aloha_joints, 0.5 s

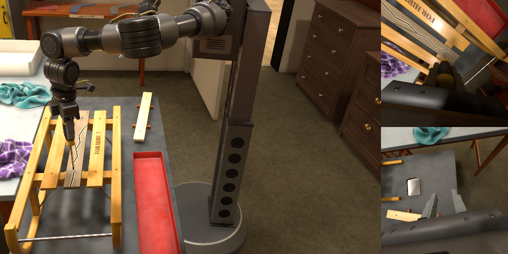R joints 81 65 -122 122 -18 -38 -77, 479 -340 995, 55 17 -82, 30 -95 1, 34. L joints 100 61 -114 85 -75 6 146, 501 528 1084, 0 0 -100, -53 85 0, 29. Torso joints 915. Base. Camera 178 1481 1744, -5 -84 -54, -100 0 8
[1.749, 1.064, -1.991, 1.486, -1.317, 0.109, 2.546, 0.26, 1.415, 1.128, -2.137, 2.123, -0.320, -0.667, -1.337, 0.31, 0.915, 0.000, 0.000, 0.000]

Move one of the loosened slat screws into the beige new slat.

[1.937, 1.045, -2.131, 1.515, -1.344, 0.195, 2.567, 0.00, 1.413, 1.125, -2.137, 2.121, -0.319, -0.668, -1.336, 0.31, 0.916, 0.000, 0.000, 0.000]
